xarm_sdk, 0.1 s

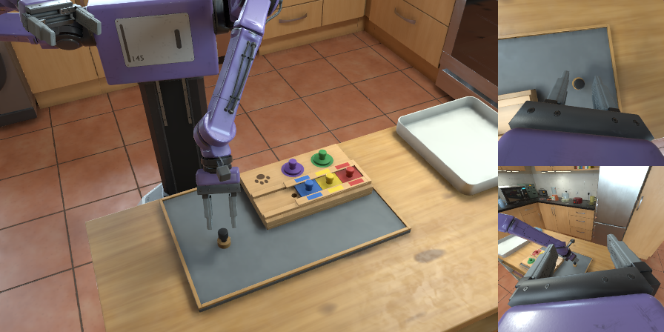R 435 -124 480, 74 66 -15, 67 -72 18, 94. L 651 131 94, 51 -3 -86, -6 -100 0, 44. Camera 1353 145 901, -74 6 -67, 12 99 -4
right.set_servo_cartesian([434.8, -124.0, 480.0, 129.2, -76.3, 93.2])
right.set_gripper_position(850)
left.set_servo_cartesian([650.8, 130.7, 94.0, 179.8, -31.0, -3.1])
left.set_gripper_position(401)

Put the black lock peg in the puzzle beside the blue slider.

right.set_servo_cartesian([434.7, -124.1, 480.0, 129.2, -76.3, 93.1])
left.set_servo_cartesian([651.2, 130.3, 90.1, 179.8, -31.0, -3.2])
